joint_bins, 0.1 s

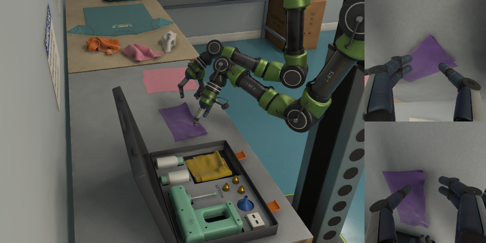R joints 36 -16 120 36 -66 131, 415 -369 59, 20 0 -98, -97 -15 -20, 54, tips 0 -36 145, 12 35 146, -12 35 147. L joints -56 12 94 -40 -98 -73, 424 -162 70, 21 -27 -94, 62 78 -8, 53, tips 0 36 145, 12 -35 146, -12 -35 146. Torso joints 648. Base. Camera 757 1035 884, -18 -81 -56, -98 21 0

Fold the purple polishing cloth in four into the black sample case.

128 128 128 128 128 128 109 128 128 128 128 128 128 128 128 128 129 128 127 132 124 142 108 128 128 128 128 128 128 128 128 128 128 128 128 128
